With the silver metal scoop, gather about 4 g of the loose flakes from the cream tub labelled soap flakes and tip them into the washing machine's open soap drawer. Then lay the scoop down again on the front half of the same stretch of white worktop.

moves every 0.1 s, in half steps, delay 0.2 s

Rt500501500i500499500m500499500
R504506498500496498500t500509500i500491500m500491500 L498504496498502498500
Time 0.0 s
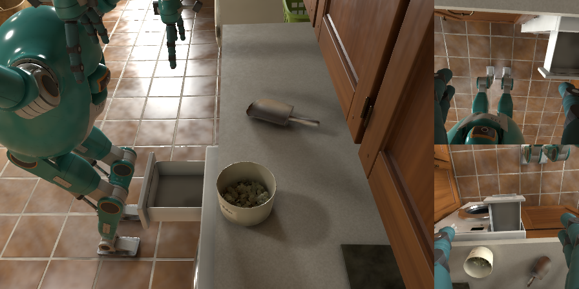C545 R430592409499600500504500600126t500425646i512574647m488574647e373570378 L465625469500600500497500400126t500575645i512426647m488426647e452584541

R507518493498488496500t500512500i500488500m500488500 L493510491495506494500
R515536485497474492500t500511500i500489500m500489500 L488522481491510487500
R524554476495460488500t500508499i500490499m500490499 L481536470486516477500
R531570469494450484500t500507500i500489500m500489500e513562445 L476546462481520472500
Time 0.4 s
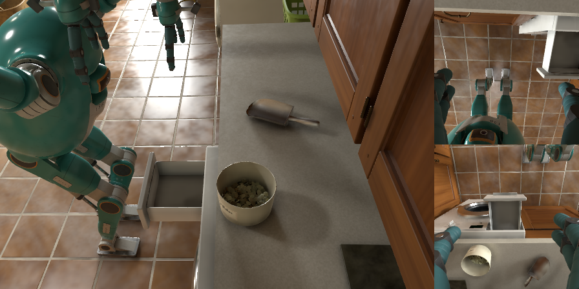C545 R431595408502600499497501600112t500435646i512564647m488564647e373571376 L464626468503600498494498400126t500575645i512426647m488426647e452584541

R533578467494444482500t500506500i500489500m500489500e514578440 L476550458481522470500
R527568471494450484500t500506500i500488500m500488500e534594438 L478542464484520475500
R518544482495468490500t500507500i500489500m500489500e552586453 L486528477489514485500
R515526492495482494500t500508500i500489500m500489500e540554474 L493516487491508491500
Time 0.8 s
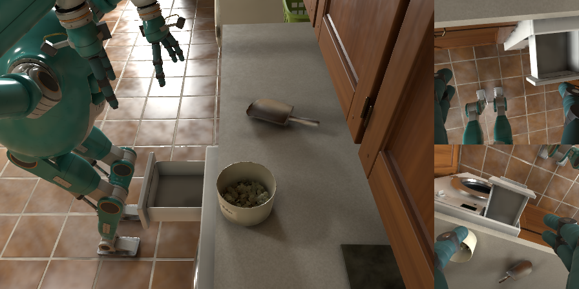C545 R438610402514599498461507592091t500443646i512551647m488551647e376585365 L460636459522596484477489403126t500575645i512426647m488426647e453586544

R512518497495486494500t500508500i500488500m500488500e497512494 L493512491493506493500
R505518491497486494500t500509500i500488500m500488500e460490502 L491510491495504492500
R503518488500488496500t500509500i500495500m500495500e450484505 L491512491495504492500
R507520489500488496500t500509500i500495500m500495500 L495512488495506492500
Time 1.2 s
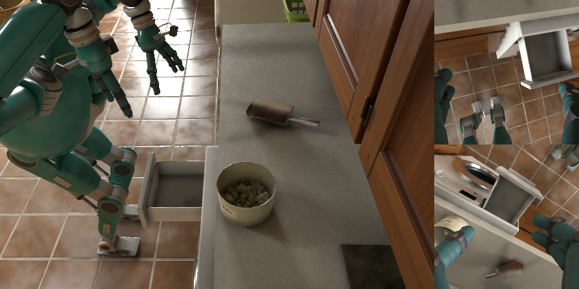C545 R441616400520598498446513583066t500453646i512536647m488536647e380596358 L457640456528593476470484406126t500575645i512426647m488426647e454588544

R509522491498486496500t500510500 L495514490495506492500
R509520491497486494500t500503499i500495499m500495499 L493514491495506492500
R519536484497472490500t500501500i500499500m500499500 L488522481491510487500
R534562477494452484500t500504499i500497499m500497499 L483536471486516479500
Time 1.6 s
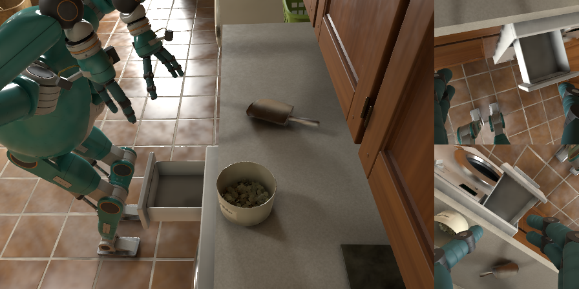C545 R443620398522597499439515578052t500463646i512532647m488532647e374594359 L456642454532590472466483408126t500575645i512426647m488426647e454588544

R552568481494444480500t500516497i500490498m500490498 L483536471486516479500
R570560495492442481500t500504500i500501500m500501500 L486526479491512487500
R588544514492444483500 L495512488493506493500
R603532530492446483500
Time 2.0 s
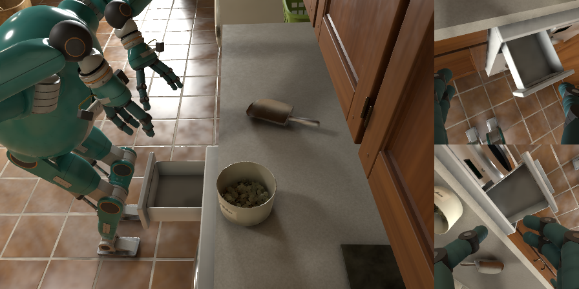C545 R452632395532594505419525553038t500471644i512526645m488526645e366593361 L453648448540583460454481413126t500575645i512426647m488426647e455591542

R610524538494450482500
R613520541494450482500 L500500500
R615520543492448483500
R615520543492450483500e607552510
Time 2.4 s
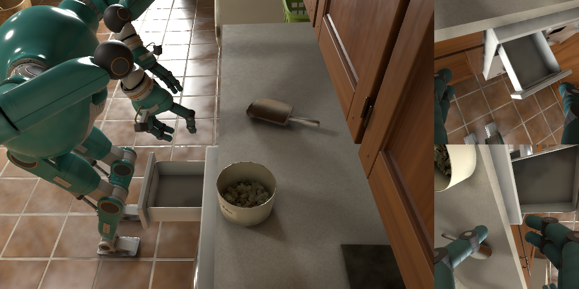C545 R477640403540590517409539511046t500468645i512531646m488531646e390603357 L453649447541581458452480414126t500575645i512426647m488426647e456592541

R615520543494450482500
R615518543494450482500
R615520541494450482500
R616518541494448480500
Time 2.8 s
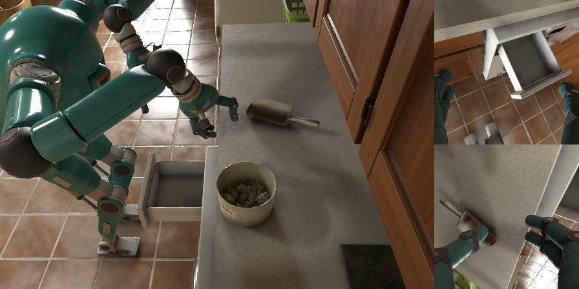C545 R498644411542587527415548480047t500468645i512531646m488531646e408611359 L453649447541581458452480414126t500575645i512426647m488426647e456592541

R616520541494448480500
R616518541492450483500
R606518538492456485500
R592514533494462484500
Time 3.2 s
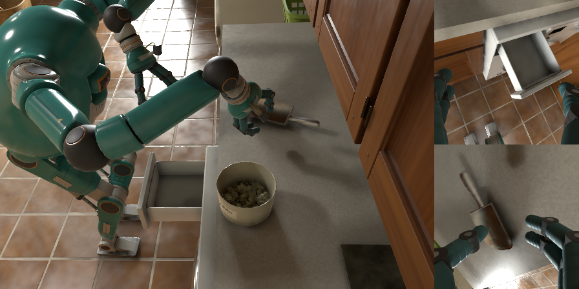C545 R523648421539583540436556448047t500468645i512531646m488531646e430621371 L453649447541581458452480414126t500575645i512426647m488426647e456592541

R575512527497468486500
R554506519497478490500
R531504511497486494500
R515500505
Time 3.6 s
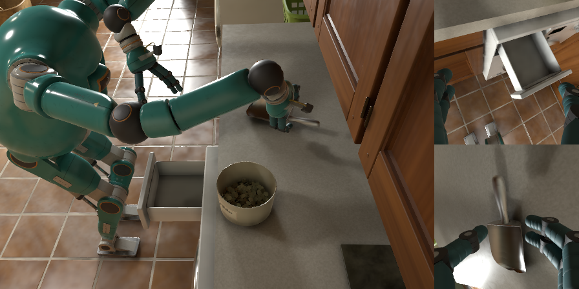C545 R542651429534581548459559430047t500468645i512531646m488531646e450622395 L453650447541581458452480414126t500575645i512426647m488426647e456592541

hold
hold
hold
R500506504t500507500i500493500m500493500
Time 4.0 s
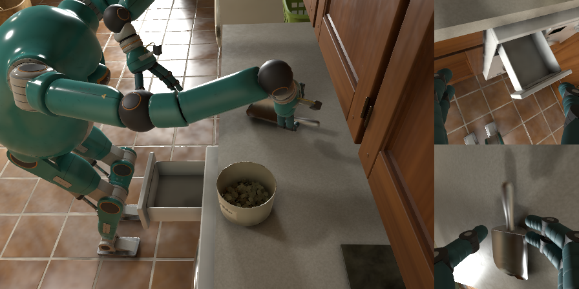C545 R544651429534581548462559429047t500468645i512531646m488531646e452621399 L453649447541581458452480414126t500575645i512426647m488426647e456592541

R503514508t500504500i500497500m500497500
R503524512t500514497i500489498m500489498
R506530516t500505500i500495500m500495500
R508534517t500504500
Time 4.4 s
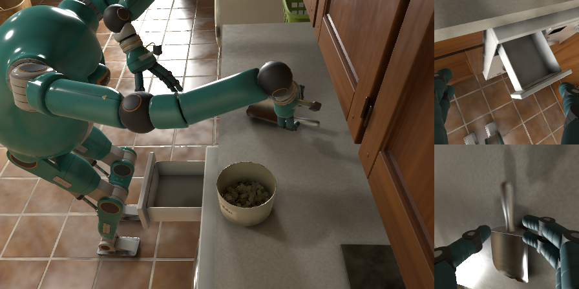C545 R545653430534581548462559429038t500472645i512527646m488527646e452622399 L453649447541581458452480414126t500575645i512426647m488426647e456592541

R508532517500502500500t500504500i500496500m500496500
R509528513t500518494i500486496m500486496
R509524513t500504499i500497499m500497499
R509522513t500495502i500503501m500503501
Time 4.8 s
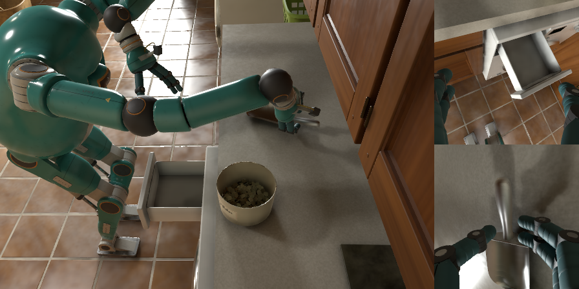C545 R546660434534581548461559429024t500480645i512521646m488521646e452626400 L453650447541581458452480414126t500575645i512426647m488426647e456592541

R507518509
R507514507t500493502
R504508504
R502504504
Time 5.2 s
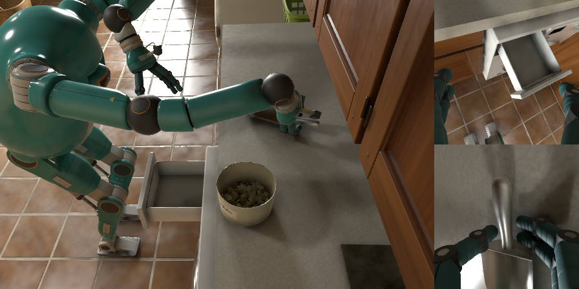C545 R548665437534581548461559429025t500479645i512521646m488520646e454628404 L453649447541581458452480414126t500575645i512426647m488426647e456592541

Rm500502501 L500500500
hold
Rm500503501
R500502500t500504500i500497500m500499501
R498498498t500505500i500496500m500497501
R496494496
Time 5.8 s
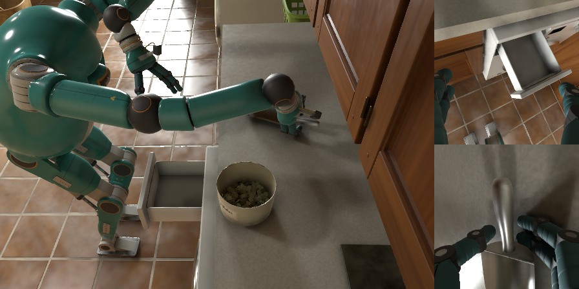C545 R548665437535581548461559429026t500478645i512521646m488519646e454628404 L453649447541581458452480414126t500575645i512426647m488426647e456592541

R498494496t500505500i500496500m500496500
Rt500505500i500496500m500495500
Rt500505500i500496500m500495500
Rt500499500i500496500m500500499
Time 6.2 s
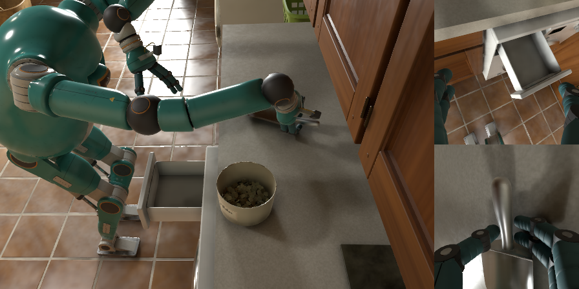C545 R548664436534581548461559429016t500483645i512517646m488516647e454628403 L453649447541581458452480414126t500575645i512426647m488426647e456592541

Rt500507497i500496499m500495498
R500498500t500520491i500487495m500485494
R498492500t500531483i500479490m500477490
R496484498t500531481i500476488m500475488
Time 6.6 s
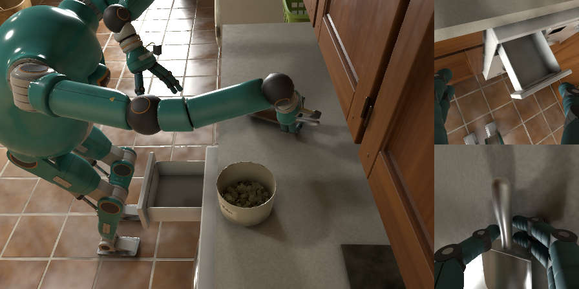C545 R548664436534581548461559429013t500485645i512514647m488515646e454628403 L453649447541581458452480414126t500575645i512426647m488426647e456592541

R491470493500502498500t500531481i500475488m500474487
R487458485498504498500
R478452464495512494500t500530482
R470450443493518491500
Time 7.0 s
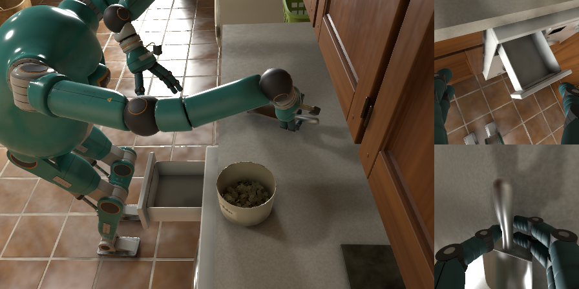C545 R547660435536581547461559429010t500487645i512514646m488514646e453626401 L453649447541581458452480414126t500575645i512426647m488426647e456592541

R462450421489526485500
R459450412486530483500
R455454410486530483500
R453454412484532483500
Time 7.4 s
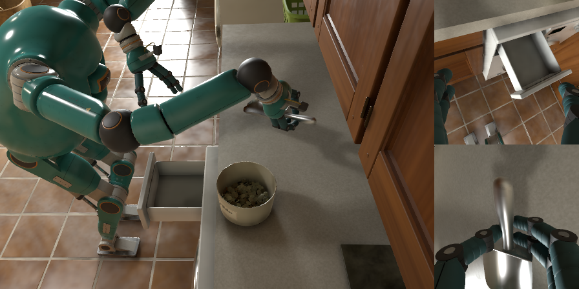C545 R540649421550580534455558432010t500487645i512514646m488514646e444623385 L453649447541581458452480414126t500575645i512426647m488426647e456592541

R451452414483534486500
R447450413481534486500
R446450415479534488500
R444452417477538488500
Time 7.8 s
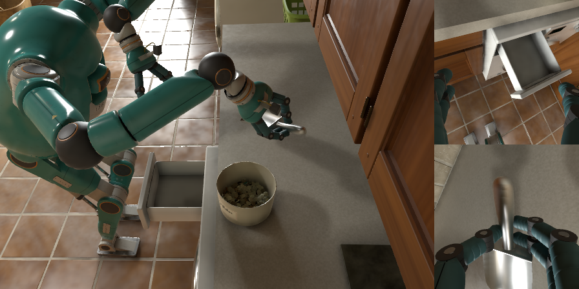C545 R529637399567574507445555438010t500487645i512514646m488514646e424616367 L453649447541581458452480414126t500575645i512426647m488426647e456592541

R444450421475540488500
R444450425473540491500
R447448429471540493500
R449448431471542495500
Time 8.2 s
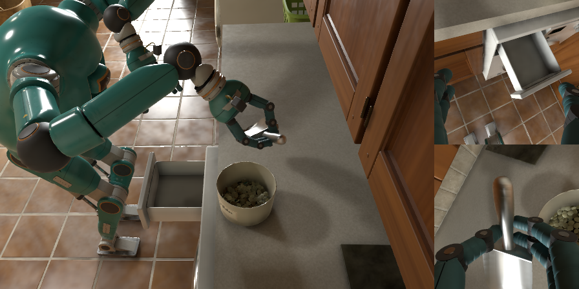C545 R519627382571567478434551444010t500487645i512514646m488514646e415611363 L453649447541581458452480414126t500575645i512426647m488426647e456592541

R451450434470544497500
R456452438468544499500
R464462443468544503500e523490514
R469468447468544505500
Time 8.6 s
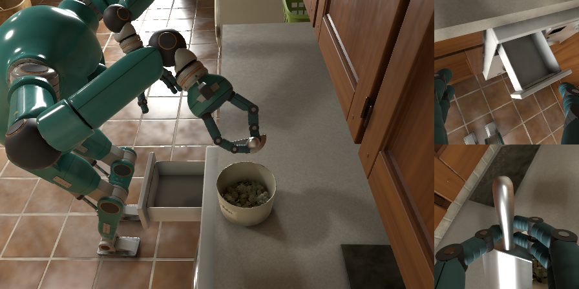C545 R508616366561555443421543457010t500487645i512514646m488514646e412608362 L453649447541581458452480414126t500575645i512426647m488426647e456592541

R475476454471540507500
R482486460475536506500
R489492471482528504500
R494496482488518503500
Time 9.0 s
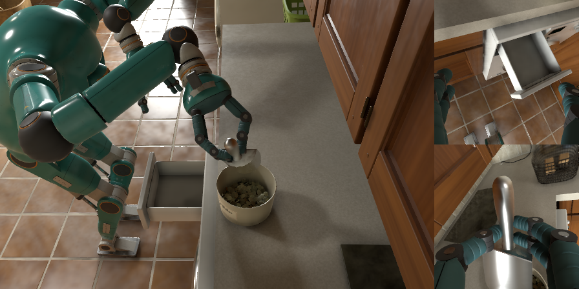C545 R501609355538541417409533475010t500487645i512514646m488514646e417607365 L453649447541581458452480414126t500575645i512426647m488426647e456592541

R497498490e507496505
Re500494502
R500500500500500500500
hold
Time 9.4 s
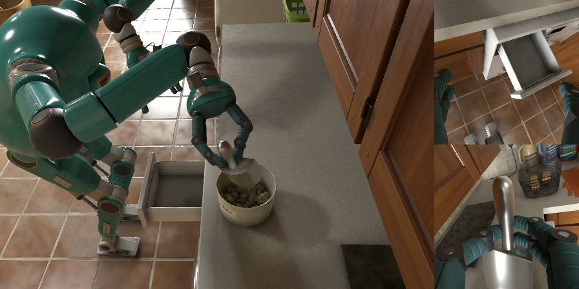C545 R500608351527535410406530483010t500487645i512514646m488514646e421607367 L453650447541581458452480414126t500575645i512426647m488426647e456592541

R500502502
R501512506496498502500e496496498
R503528512494494503500i500475487e494498497
R506548518492494503500e498508496
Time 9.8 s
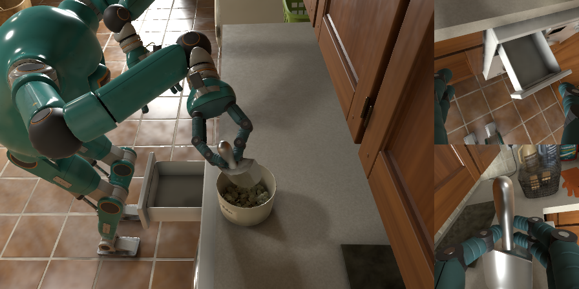C545 R500609352527534410406528482010t500487645i512514646m488514646e421607367 L453649447541581458452480414126t500575645i512426647m488426647e456592541

R506564518490494505500e500514496
R505556514492496503500
R503544506
R500546502
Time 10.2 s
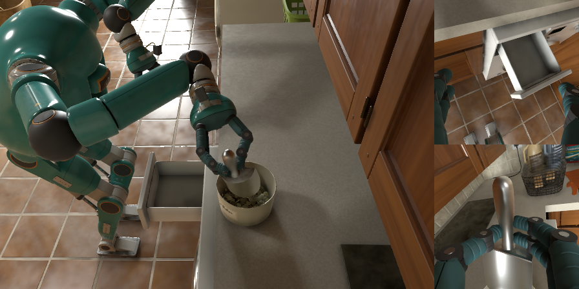C545 R501619355530529409406525477010t500487645i512514646m488514646e420608366 L453650447541581458452480414126t500575645i512426647m488426647e456592541

R500554500
R500544500
R500528500
R500514500
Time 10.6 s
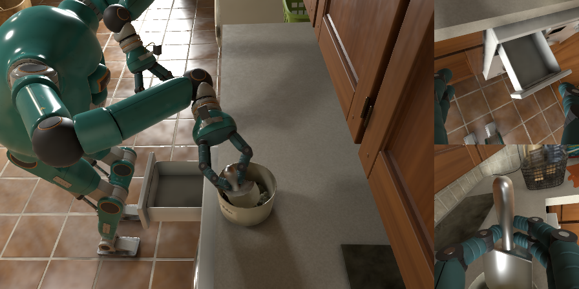C545 R501630355531528409406525476010t500487645i512514646m488514646e421611366 L453649447541581458452480414126t500575645i512426647m488426647e456592541

R500508500508500497500
R498518496533500489500
R497532494554498479500
R503540506558500476500
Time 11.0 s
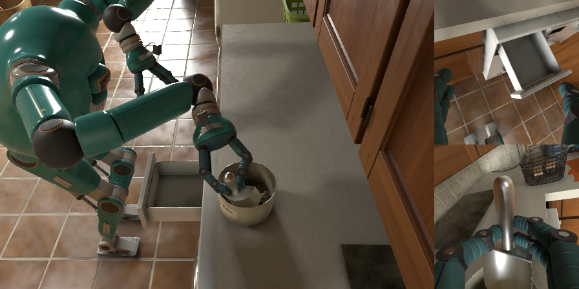C545 R501633355532536412407531479010t500487645i512514646m488514646e419612365 L453649447541581458452480414126t500575645i512426647m488426647e456592541

R506538516554500479500
R497532494552500479500
R486522463556500476500
R477524446564500476500
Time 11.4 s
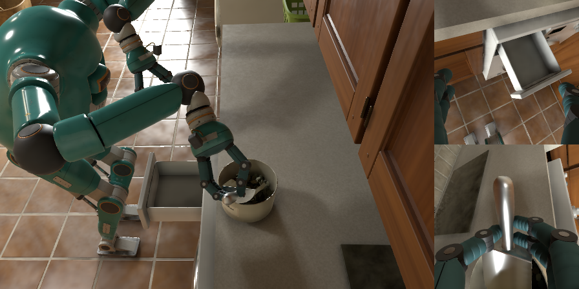C545 R501641356539560431413549494010t500487645i512514646m488514646e414612362 L453650447541581458452480414126t500575645i512426647m488426647e456592541

R477526446570498473500
R482522456566498474500
R487512465556500476500
R491494473540500482500
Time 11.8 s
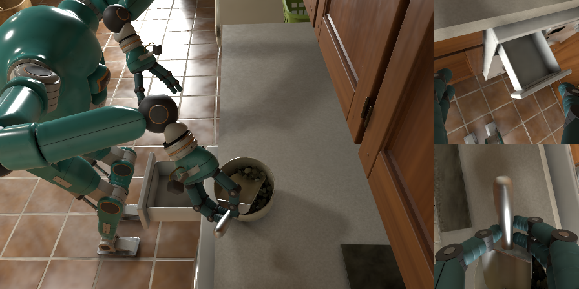C545 R497646347552577464424561521010t500487645i512514646m488514646e395607356 L453649447541581458452480414126t500575645i512426647m488426647e456592541

R492480479525500488500
R495480486512500495500
R497486494
hold
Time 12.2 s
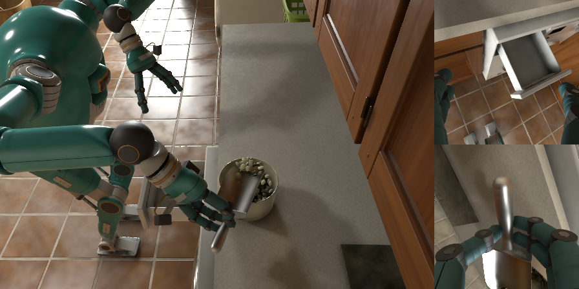C545 R496645342561578485431562537010t500487645i512514646m488514646e385603356 L453649447541581458452480414126t500575645i512426647m488426647e456592541

hold
Rt500529483i500474487
hold
hold
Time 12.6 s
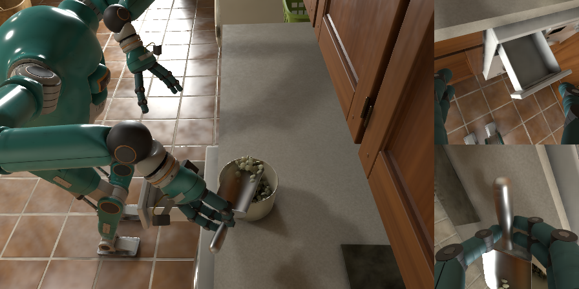C545 R496644342561578485431561537010t500487645i512514646m488514646e385603356 L453649447541581458452480414126t500575645i512426647m488426647e456592541

R496498502500494500500
R490498505500486500500
R483496510500476500500
R477496516498468500500
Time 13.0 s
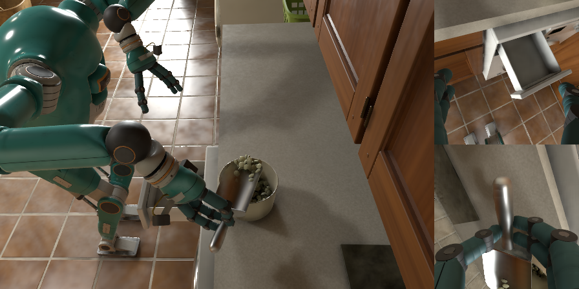C545 R495644342561578488429561534010t500487645i512514646m488514646e384602356 L453649447541581458452480414126t500575645i512426647m488426647e456592541

R474498523496460500500
R473504531494454501500
R473508535492454499500
R474512541490456497500
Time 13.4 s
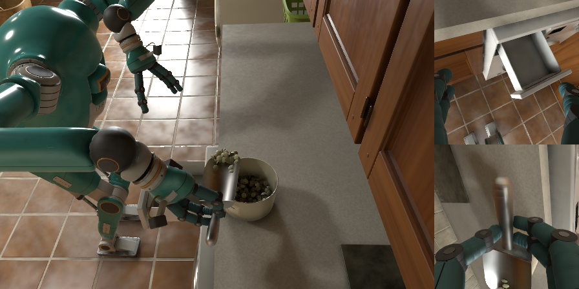C545 R489644348562578503422562511010t500487645i512514646m488514646e379600357 L453649447541581458452480414126t500575645i512426647m488426647e456592541

R474518545484458498500
R474524547482460496500
R476540546482464496500
R478558542479468494500
